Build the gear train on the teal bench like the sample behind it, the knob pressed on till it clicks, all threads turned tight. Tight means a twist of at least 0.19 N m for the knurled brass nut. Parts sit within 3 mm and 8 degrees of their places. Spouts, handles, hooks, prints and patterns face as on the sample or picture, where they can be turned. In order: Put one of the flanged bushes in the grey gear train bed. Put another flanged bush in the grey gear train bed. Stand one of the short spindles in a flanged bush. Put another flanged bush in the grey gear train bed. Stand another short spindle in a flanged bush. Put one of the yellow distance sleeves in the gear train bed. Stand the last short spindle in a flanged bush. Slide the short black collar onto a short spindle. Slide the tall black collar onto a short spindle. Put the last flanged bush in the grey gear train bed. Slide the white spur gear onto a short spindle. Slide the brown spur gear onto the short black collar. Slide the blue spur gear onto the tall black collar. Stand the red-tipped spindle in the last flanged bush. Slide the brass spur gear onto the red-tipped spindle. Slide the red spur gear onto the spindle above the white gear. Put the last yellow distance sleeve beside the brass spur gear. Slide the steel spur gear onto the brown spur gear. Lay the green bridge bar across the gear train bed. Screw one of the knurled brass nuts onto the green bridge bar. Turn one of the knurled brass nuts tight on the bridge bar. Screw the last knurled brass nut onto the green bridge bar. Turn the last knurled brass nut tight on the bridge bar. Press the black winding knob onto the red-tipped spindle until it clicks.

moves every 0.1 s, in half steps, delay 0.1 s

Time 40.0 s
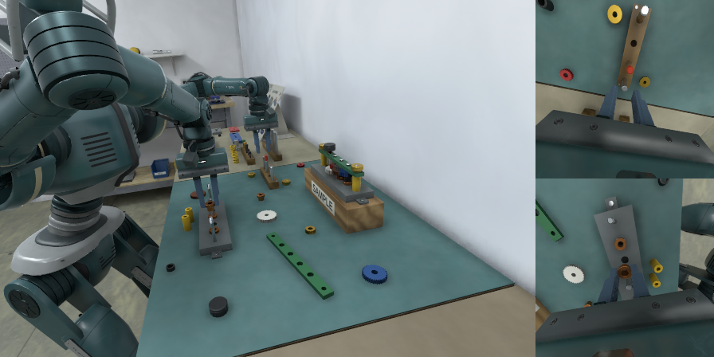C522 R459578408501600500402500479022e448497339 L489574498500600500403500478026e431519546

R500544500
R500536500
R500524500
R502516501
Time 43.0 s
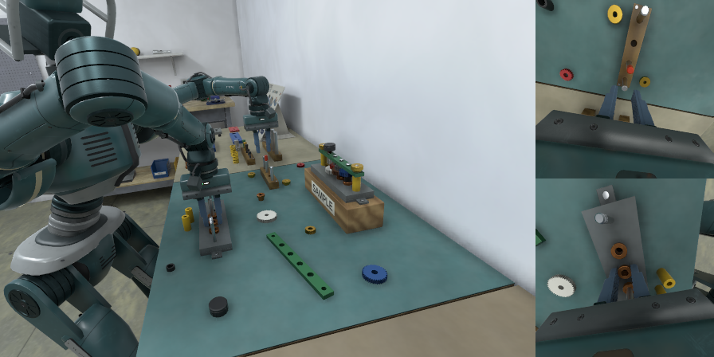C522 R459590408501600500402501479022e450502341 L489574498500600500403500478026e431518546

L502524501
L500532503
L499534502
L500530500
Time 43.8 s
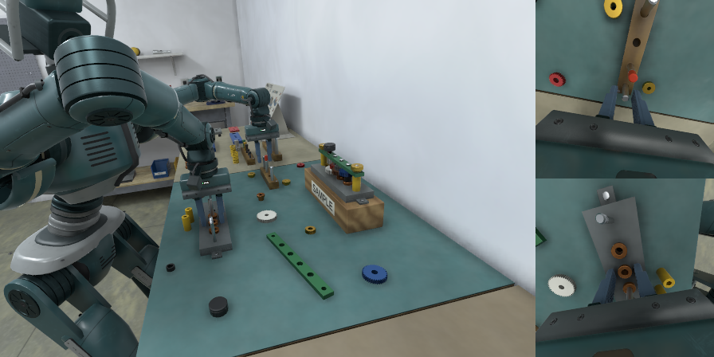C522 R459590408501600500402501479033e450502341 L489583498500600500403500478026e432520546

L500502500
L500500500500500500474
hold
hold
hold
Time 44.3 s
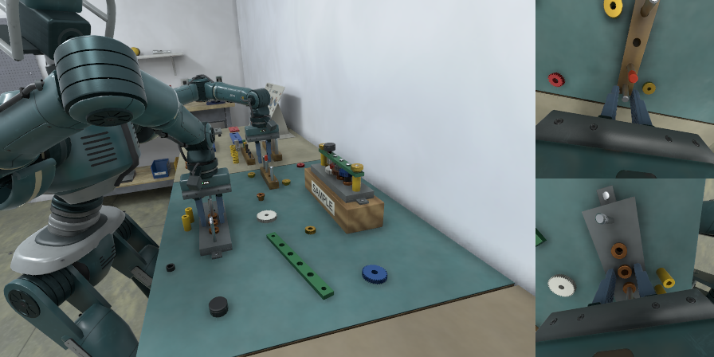C522 R459590408501600500402501479033e450502341 L489583498500600500403500478012e432520546

hold
hold
R500498500 L500498500
R500480500 L500484500
R504458495 L500464497
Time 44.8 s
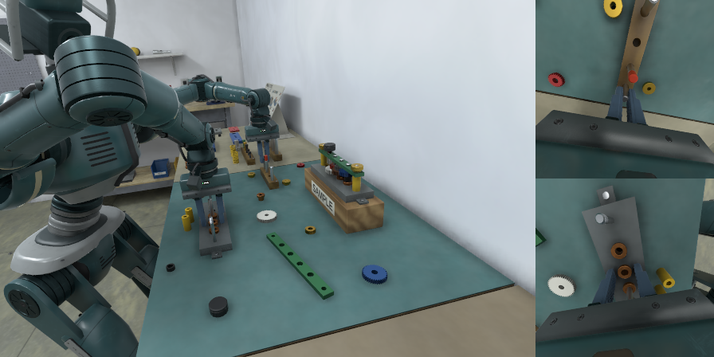C522 R459589408501600500402501479033e450501341 L489583498500600500403500478009e432520546

R514438486 L499440494e498482499
R527426470 L496422489e501474496
R544430456 L488414467
R555442445 L480422442
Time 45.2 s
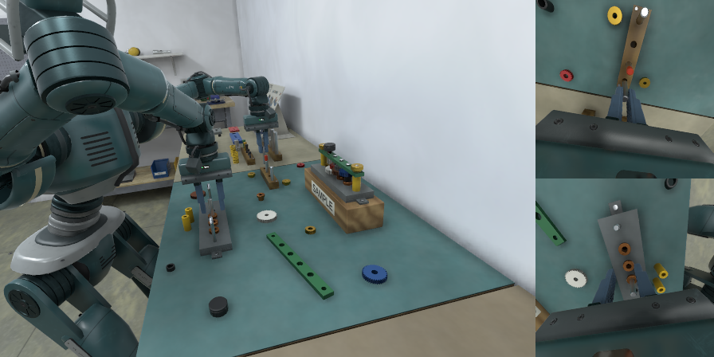C522 R463575403501600500402501479033e445496333 L489569496501600500403501478009e432516545

R562460437 L475448420
R565470432 L469472405
R567482431e484506466 L467490398
R571486429e487508471 L466498395
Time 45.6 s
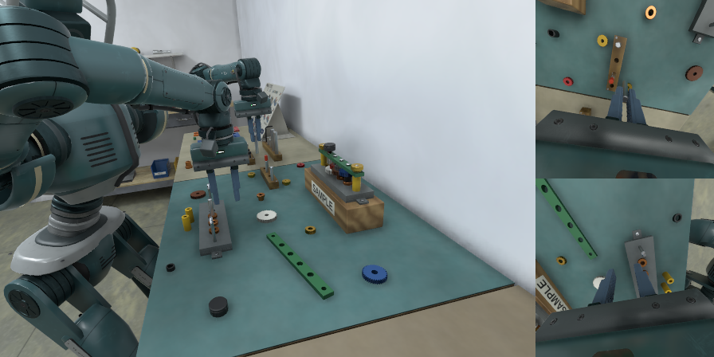C522 R476567389501600500402501479033e440497324 L482559479501600500403501478009e440508538

R570490430e490512477 L466502395
R568492429e494514482 L466502395e553456438
R565494432 L466500395e552456429
R559498440 L465500397e552458421
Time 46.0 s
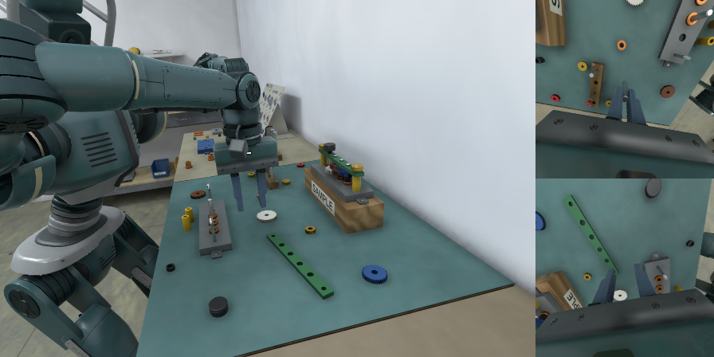C522 R490565374501600500402501479033e439499320 L475559456500600500403501478009e452498525

R545506454 L465500394
R531510468 L468500394
R515508484 L466500395
L467502398e532474400
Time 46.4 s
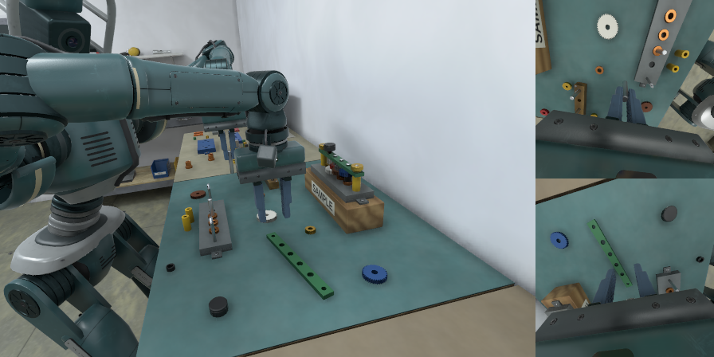C522 R499566365501600500402500479033e439502319 L467559434500600500403500478009e462492505

L467512398e527480393
L469530402e525494396
L477554424e525512412
L485572449
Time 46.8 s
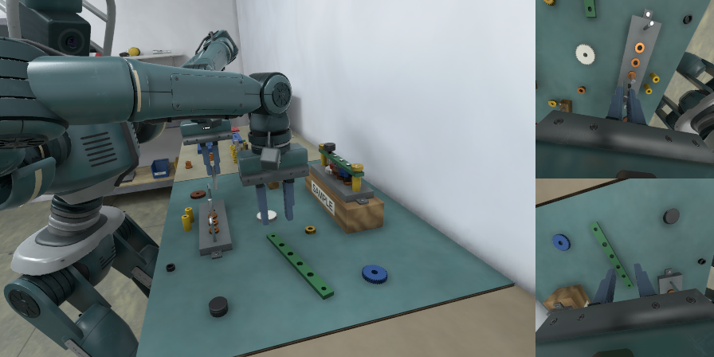C522 R499566364501600500402501479033e439502319 L460564413500600500402500478009e467490483

L493568474
L498550490
L500526500
hold
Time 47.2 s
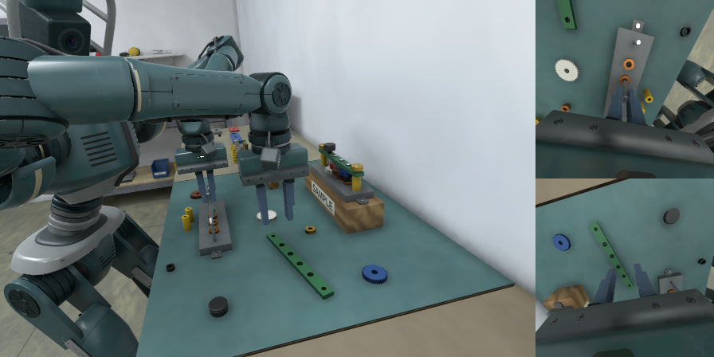C522 R499566365501600500402501479033e439502319 L458576408500600500403500478009e470495477

hold
hold
hold
L501504498
L501508498
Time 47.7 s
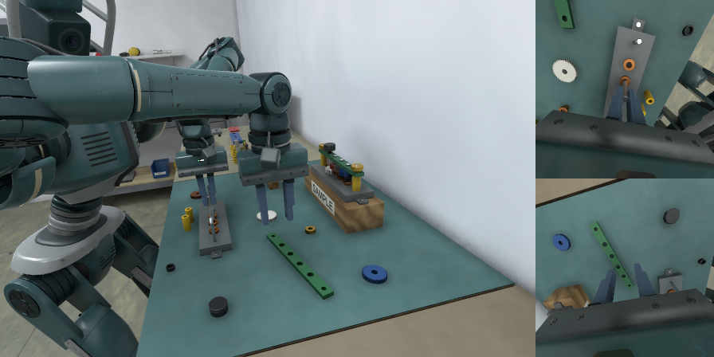C522 R499566365501600500402501479033e439502319 L458577408500600499403500478009e470495477

L500510500
L500510500
L500512500
L500512500
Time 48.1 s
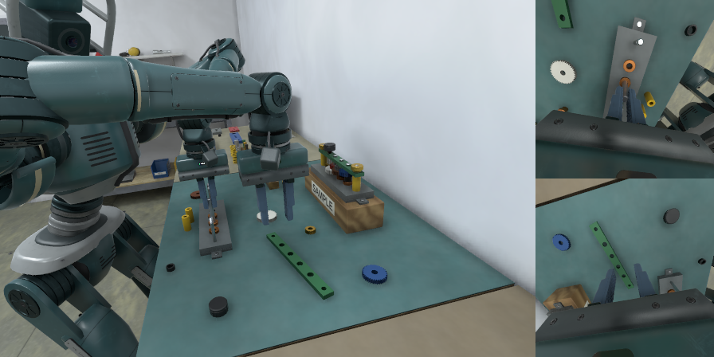C522 R499566365501600500402501479033e439502319 L458579408500600500403500478009e470496477

L501516498
L501514498
L501510498
L501510498
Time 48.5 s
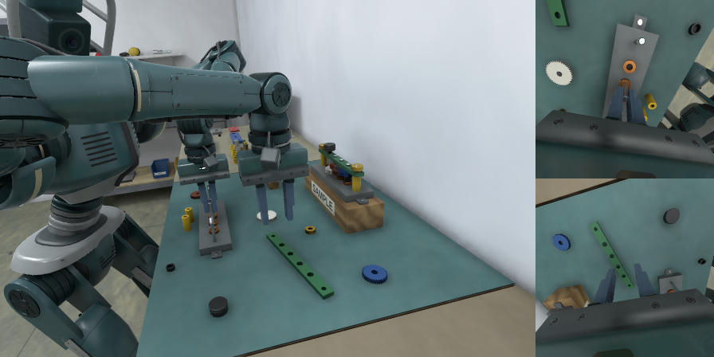C522 R499566365501600500402501479033e439502319 L458581408500600500403500478009e471497476

L501512498
hold
hold
L501502498500500500511
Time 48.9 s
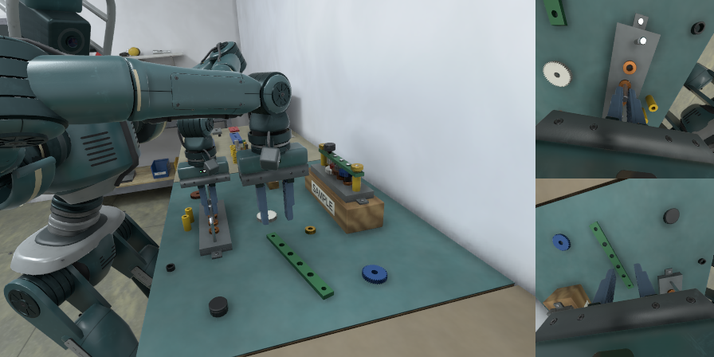C522 R499566365501600500402501479033e439502319 L458583408500600500403500478009e471498476

hold
hold
hold
L499498502
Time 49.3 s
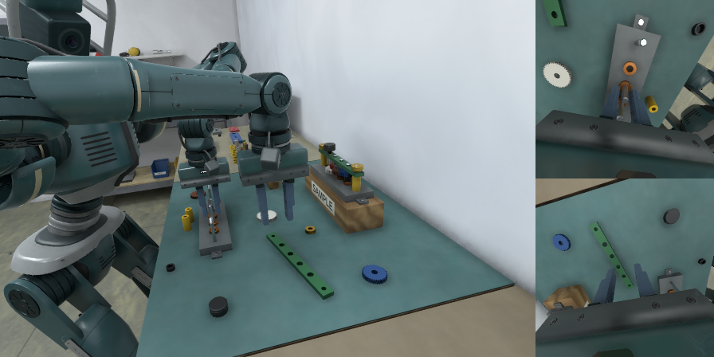C522 R499566365501600500402501479033e439502319 L458583408500600500403500478020e471498475

L500482500
L502464501
L507458513
L517460529500500500506
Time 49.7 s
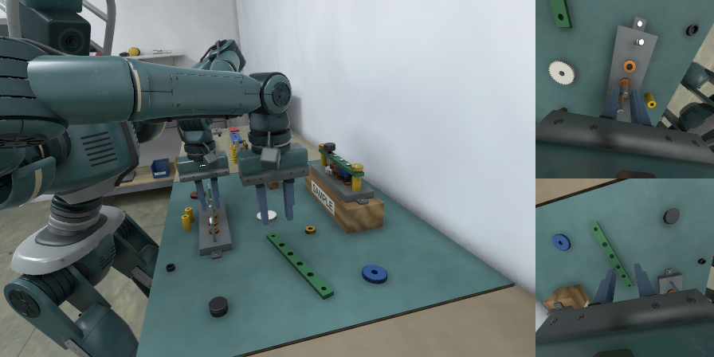C522 R499566365501600500402501479033e439502319 L459577409500600500403500478020e470495478

L533470555e485486565
R499500502 L545478575
R484502513 L550486587
R464504528 L553490590
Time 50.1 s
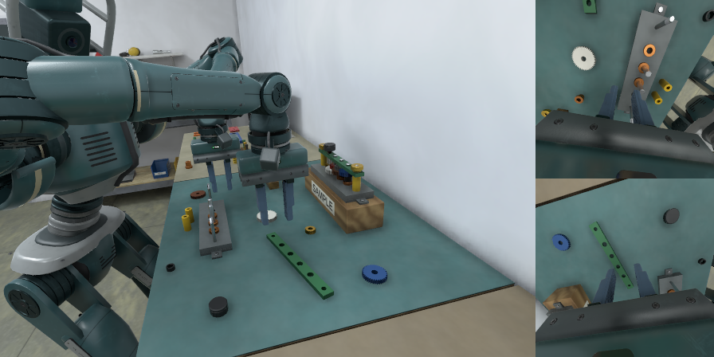C522 R498566366501600500402501479033e439502319 L468572423500600499403500478026e467494495

R442504546 L552494588
R425506558 L552496588
R414506564 L552496588e466516573
R413506566 L552496588e464516566
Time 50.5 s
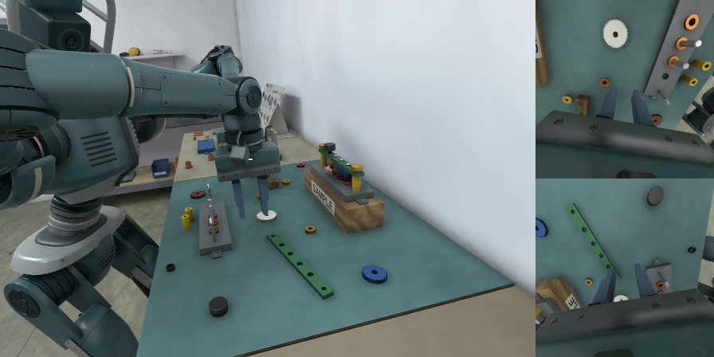C522 R483567377501600499402501479033e438499319 L479571442500600499402500478026e461499513

R413508566 L553498590e464518561
R413508566e507478529 L555500588
R415508567e511476537 L552502586
R413510566e514478543 L546506576
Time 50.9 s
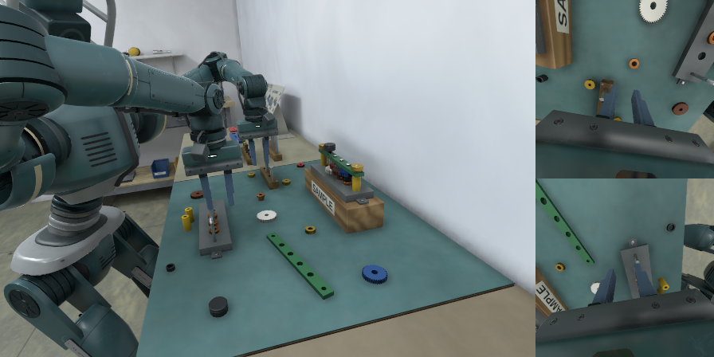C522 R465569392501600499402501479033e439494324 L491571461500600500402500478026e454503525

R414514564e518484551 L533514555
R417520564e520486558 L520518532
R424530559e524492563 L507514513
R432538553e525500567 L502504504
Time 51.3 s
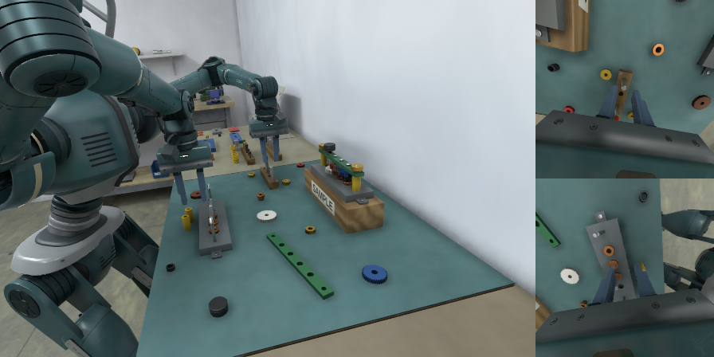C522 R448574406501600499402501479033e444491337 L496574469500600500402500478026e452506528

R454542535e521508550 L500500500
R478540518
R492526507
R499510502
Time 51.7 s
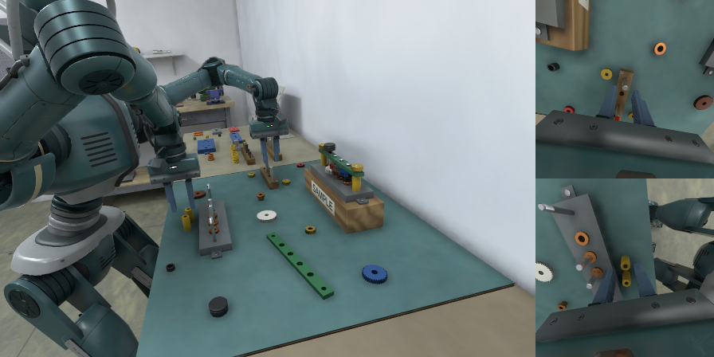C522 R441581411501600500402501479033e448493345 L496574469500600500403500478026e452506528

hold
hold
R501514498
R500528500
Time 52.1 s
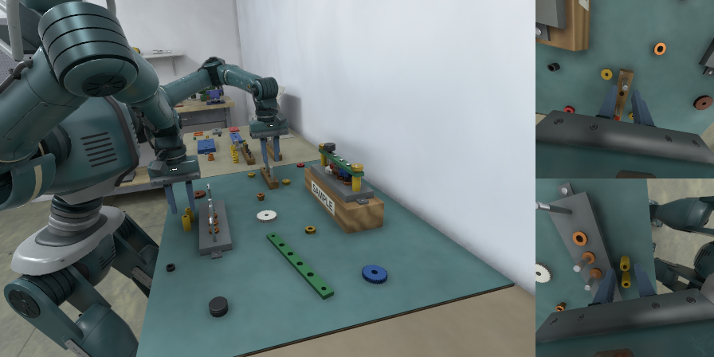C522 R441583411501600500402501479033e448494345 L496574469500600500403500478026e452506528

R500528500
R500522500
R500516500
R500510500
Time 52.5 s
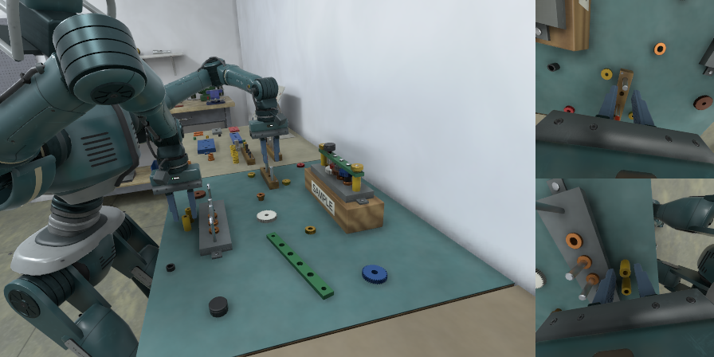C522 R441588411501600500402501479033e450496346 L496574469500600500403500478026e452506528

hold
hold
R500500500500500500467
hold
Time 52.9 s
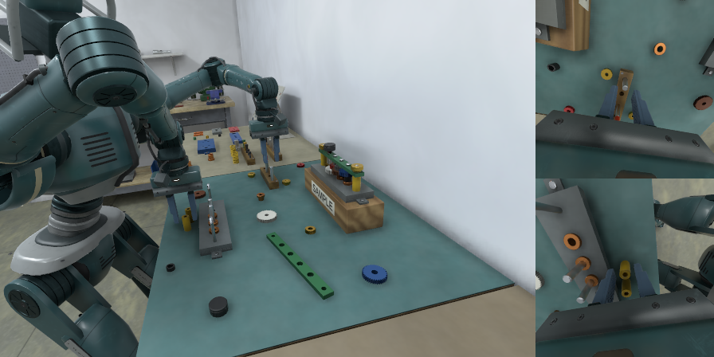C522 R441588411501600500402501479030e450497346 L496574469500600500403500478026e452506528

hold
hold
hold
hold
R500496500
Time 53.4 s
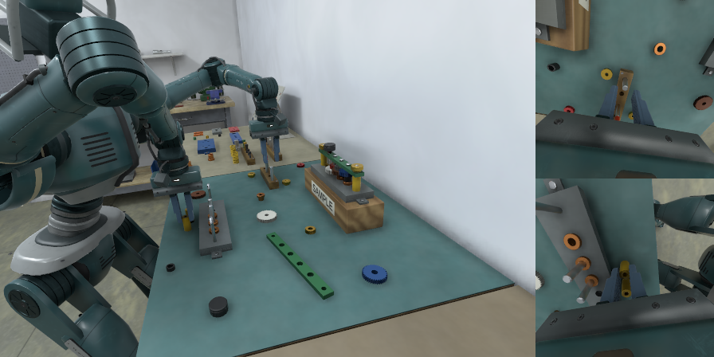C522 R441588411501600500402501479017e450497346 L496574469500600500403500478026e452506528

R505478494
R514456486
R532438467
R550430451
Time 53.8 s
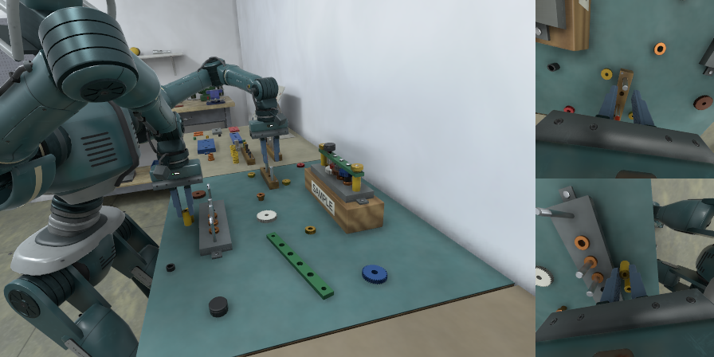C522 R445580408501600500402501479017e446493340 L496574469500600500403500478026e452506528

R562434440
R565440436e460490432
R560452438e466494444
R554464446e473500457
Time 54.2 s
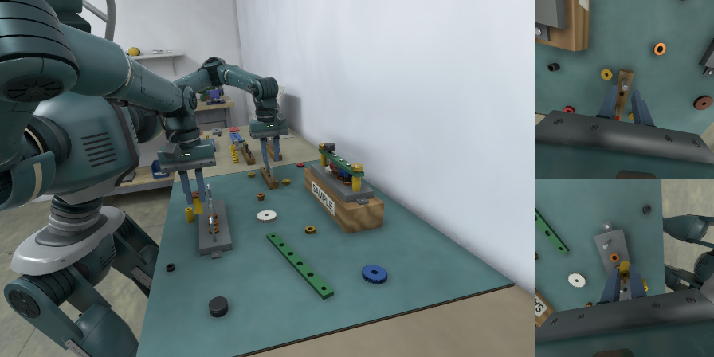C522 R457567394501600500402501479017e438491324 L496574469500600500403500478026e452506528

R539486462e486506473
R523504478e496508486
R509508492
hold
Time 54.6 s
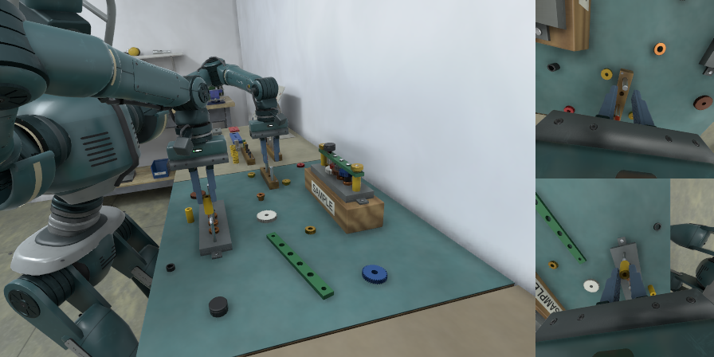C522 R463566388501600500402501479017e436493321 L496574469500600500403500478026e452506528

R500502500
hold
hold
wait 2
R500504500
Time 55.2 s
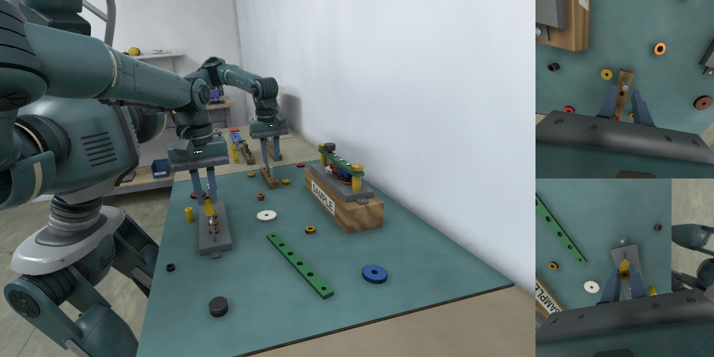C522 R463566388501600500402501479017e436493321 L496574469500600500403500478026e452506528

R502508501
R500512500
R500512500
R500512500
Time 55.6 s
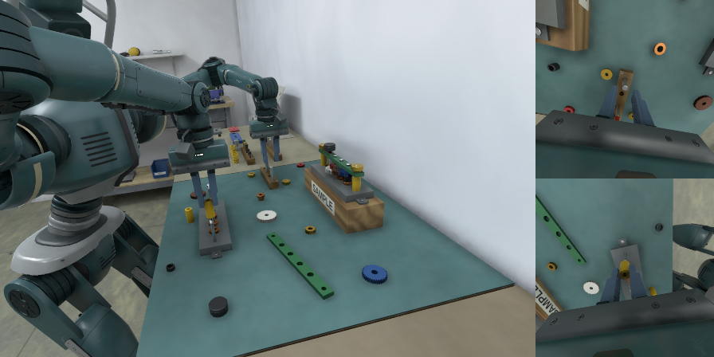C522 R463568388501600500402501479017e437494321 L496574469500600500403500478026e452506528

R500512500
R500512500
R499510502
R499510502
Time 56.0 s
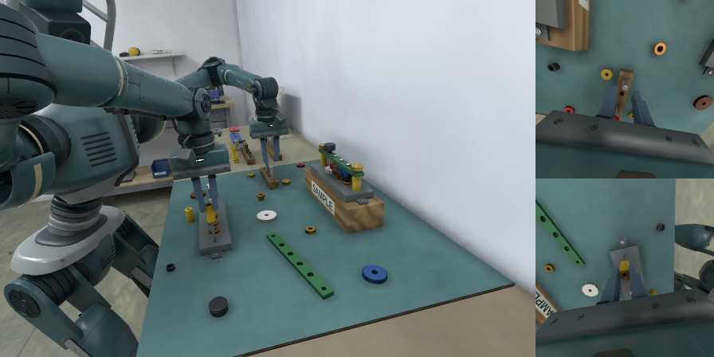C522 R463571388501600500402501479017e437495321 L496574469500600500403500478026e452506528

R500512500
R500512500
R500512500
R500512500
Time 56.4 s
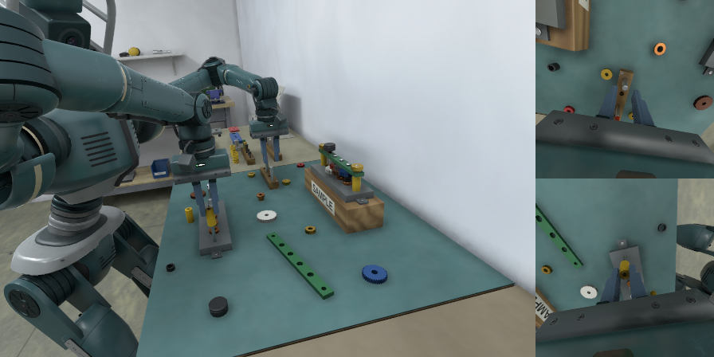C522 R463573388501600500402501479017e438496321 L496574469500600500403500478026e452506528

R500512500
R500510500
R499510502
R499512502
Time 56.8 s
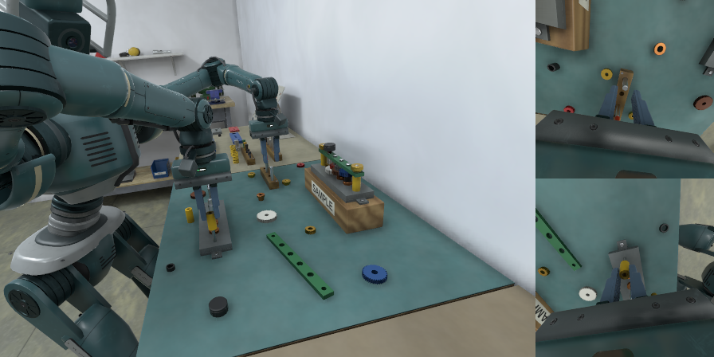C522 R463576388501600500402501479017e439497321 L496574469500600500403500478026e452506528

R500512500
R500512500
R500510500
R500512500
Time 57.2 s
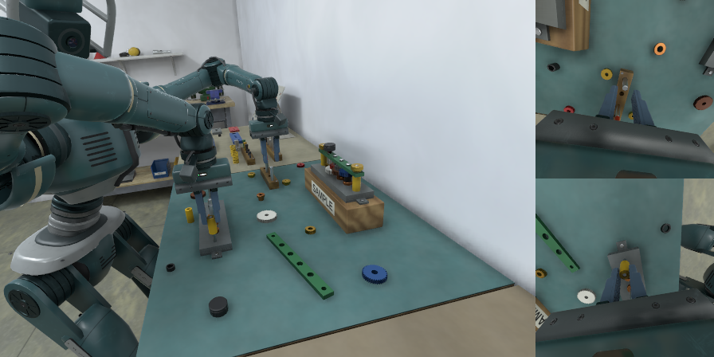C522 R463578388501600500402501479017e440498321 L496574469500600500403500478026e452506528

R500512500
R499512502
R499510502
R499510502
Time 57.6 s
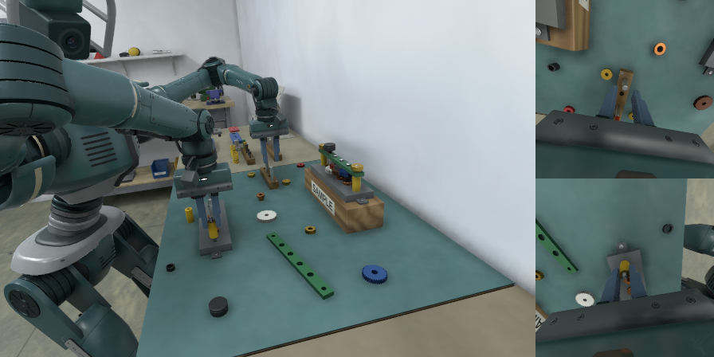C522 R463581388501600499402501479017e440500322 L496574469500600500403500478026e452506528

R499512502
R499512502502500501500e502500504
R499510502
R499506502
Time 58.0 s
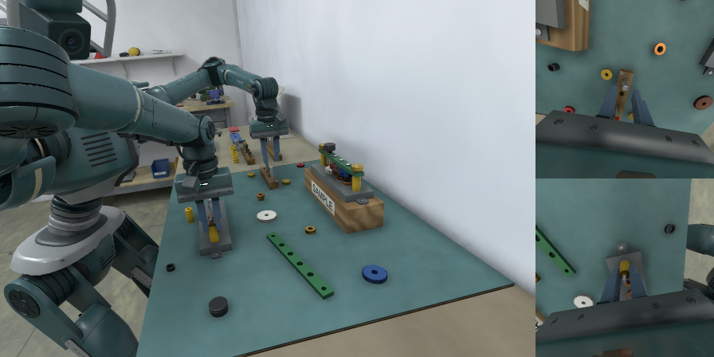C522 R463583388501600500402501479017e441500322 L496574469500600500403500478026e452506528

hold
hold
R499500502500500500511 L500512500
L500524500
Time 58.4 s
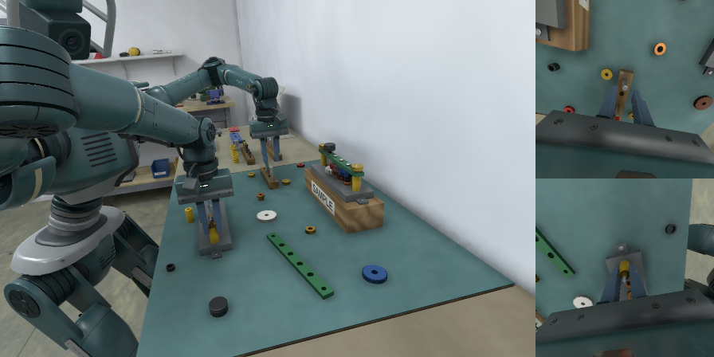C522 R463583388501600500402501479021e441500323 L496574469500600500403500478026e452506528

L500532500
L500532500
L500528500
L500524500
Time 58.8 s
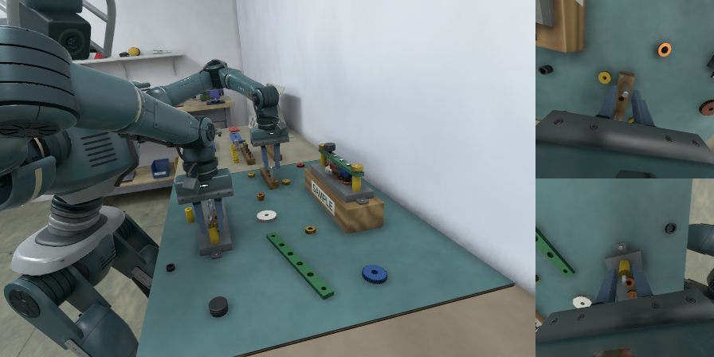C522 R463583389501600500402501479028e441500323 L496581469500600500403500478026e453509528

L500516500
L500510500
hold
hold
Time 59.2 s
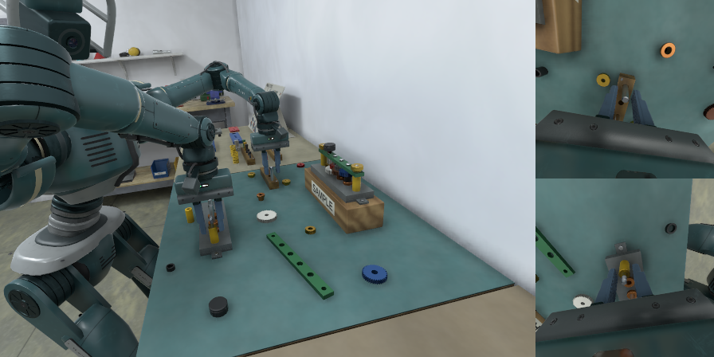C522 R463583389501600500402501479028e441500323 L496583469500600500403500478026e453509528

L500500500500500500474
hold
hold
hold
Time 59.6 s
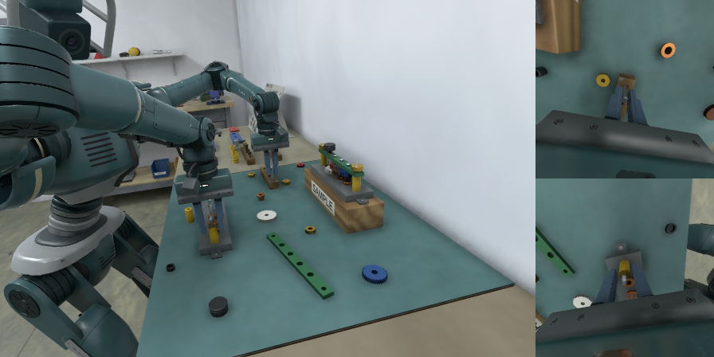C522 R463583389501600500402501479028e441500323 L496583469500600500403500478010e453509528

hold
hold
R500496500 L500496500
R501480498 L500482500
R503460500 L500466497
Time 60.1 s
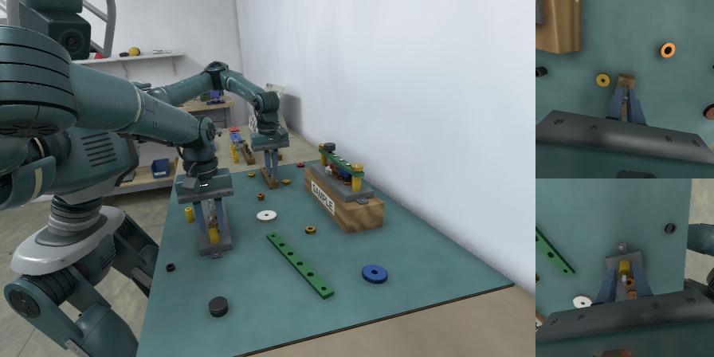C522 R463582388501600500402501479028e440499322 L496582469500600500403500478009e453509528

R507448495 L491460482
R516446487500500500505 L481460464
R539454467 L468470435e518474471
R563464448 L457480411e531468453
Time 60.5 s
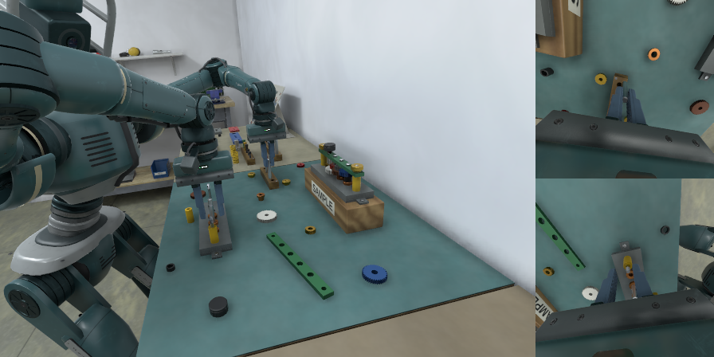C522 R467571385501600500402501479033e437496319 L492574462500600500403500478009e454505525

R577474434 L453490400e536468439
R581480432 L451494398e538472431
R582486430 L453498400
R582488430 L450498400
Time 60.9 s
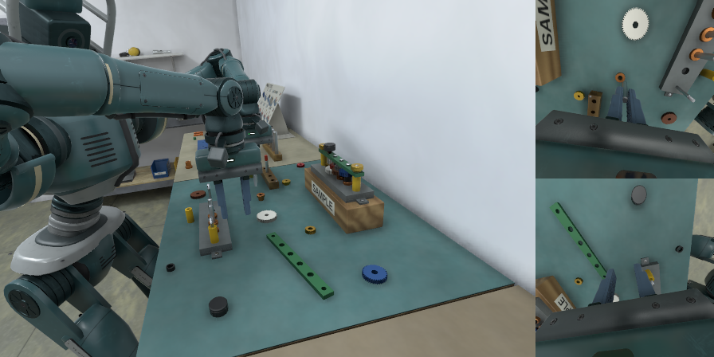C522 R484566370500600500402501479033e434499315 L481572440500600500403500478009e462499510

R581492432 L450500400
R576494438 L451500398
R559504453e512510510 L451500398e523482402
R539510467 L451502398e515484399
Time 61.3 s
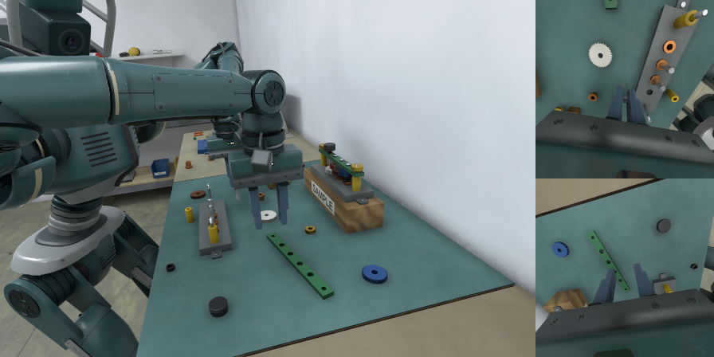C522 R499565357500600500402500479033e437502315 L470573419500600500403500478009e468495490

R518508484 L454504404
L458508412
L470516439
L481520464
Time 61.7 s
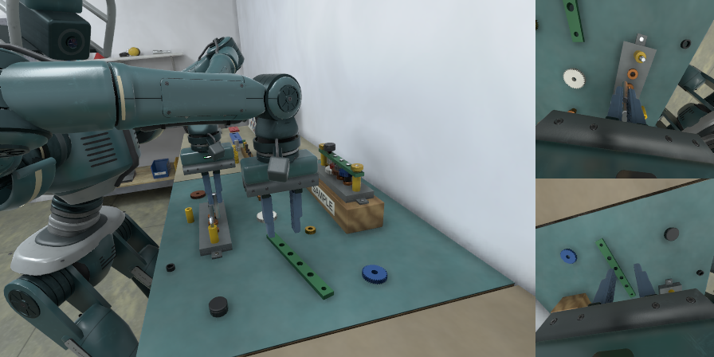C522 R501566355501600500402501479033e437503316 L461574401500600500402500478009e470495471

L494514485
L500506497
hold
hold
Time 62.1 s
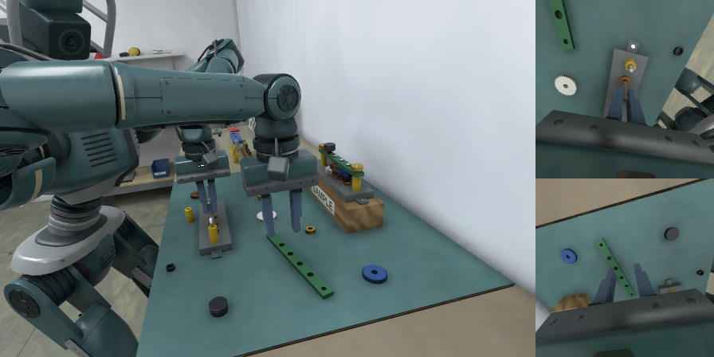C522 R501566355501600500402501479033e437503316 L460576399500600500403500478009e470496469

L500500500
L500502500
L500506500
L500510500
L500512500
